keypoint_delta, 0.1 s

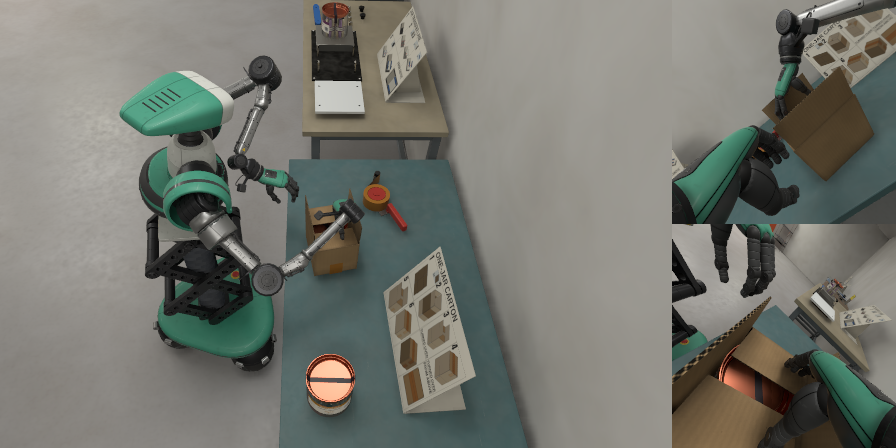R 60 1286 1075, 1 100 5, -18 -5 98, 96, tips 15 -14 122, 21 106 124, 4 106 125, -13 107 122, -28 105 102. L -132 1250 1148, 27 96 -1, -96 27 1, 39, tips 15 -20 124, 21 -74 125, 4 -74 125, -13 -74 122, -27 -77 109. Base. Camera 2209, 3 77 64, 100 -4 0

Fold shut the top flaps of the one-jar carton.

R502512495498502508500498499t501502501i500500500m500497502l500500500 L508496449475508500526494499t500514500i500487500m500487500r501487500l500487500 B500500500
